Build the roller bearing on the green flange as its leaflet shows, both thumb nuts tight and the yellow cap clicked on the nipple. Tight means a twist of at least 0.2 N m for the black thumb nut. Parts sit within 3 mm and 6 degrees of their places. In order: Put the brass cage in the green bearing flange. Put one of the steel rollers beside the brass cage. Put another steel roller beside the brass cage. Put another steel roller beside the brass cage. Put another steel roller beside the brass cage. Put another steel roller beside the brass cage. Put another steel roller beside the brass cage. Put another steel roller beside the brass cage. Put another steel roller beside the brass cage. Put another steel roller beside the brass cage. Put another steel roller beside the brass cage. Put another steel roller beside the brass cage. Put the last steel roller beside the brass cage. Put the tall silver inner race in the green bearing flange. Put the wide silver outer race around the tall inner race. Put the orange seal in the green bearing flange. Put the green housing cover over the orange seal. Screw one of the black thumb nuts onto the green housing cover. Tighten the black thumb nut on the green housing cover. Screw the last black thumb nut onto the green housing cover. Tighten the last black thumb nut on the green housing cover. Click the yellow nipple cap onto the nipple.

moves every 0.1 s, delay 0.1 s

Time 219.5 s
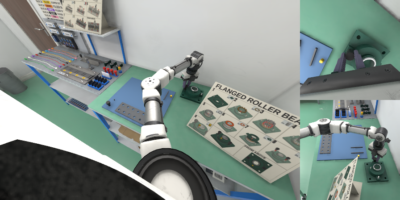C550 R573634396500600500600500508026e505583337 E526550

R500501499500558500500e500498501
R500501499500558500500
R500501499500558500500
R500501499500558500500e499498500
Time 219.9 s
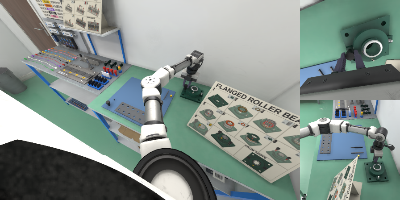C550 R574633396500600500567500425026e505581337 E526550

R500501499500558500500
R500501499500558500500e499497500
R500501499500558500500
R500501499500558500500
